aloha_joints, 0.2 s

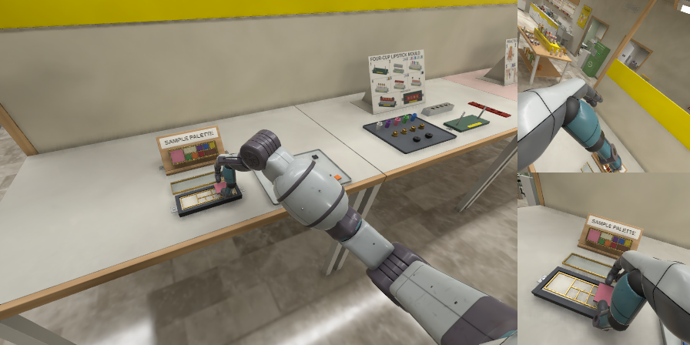R joints 56 29 -25 107 36 -78 39, 765 -128 32, 0 33 -94, 100 2 0, 23, tips 25 28 133, 25 88 135, 9 54 87. L joints 125 42 -56 135 48 -115 149, 621 100 580, 76 -48 -44, -53 -85 0, 119, tips 21 14 152, 30 -130 154, 6 -130 154. Torso joints 448. Head -23 40. Camera 210 -33 564, 70 -30 -65, -39 -92 0
[2.182, 0.741, -0.977, 2.361, 0.841, -2.005, 2.596, 1.00, 0.021, 0.014, 0.152, 0.030, -0.130, 0.154, 0.006, -0.130, 0.154, 0.977, 0.510, -0.442, 1.871, 0.624, -1.361, 0.683, 0.19, 0.025, 0.028, 0.133, 0.025, 0.088, 0.135, 0.009, 0.054, 0.087, 0.448, -0.397, 0.701]

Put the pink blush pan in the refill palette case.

[2.182, 0.742, -0.977, 2.362, 0.842, -2.005, 2.596, 1.00, 0.021, 0.013, 0.152, 0.030, -0.130, 0.154, 0.006, -0.130, 0.154, 0.999, 0.504, -0.438, 1.895, 0.626, -1.392, 0.699, 0.06, 0.024, 0.033, 0.131, 0.026, 0.081, 0.133, 0.009, 0.054, 0.083, 0.448, -0.398, 0.701]
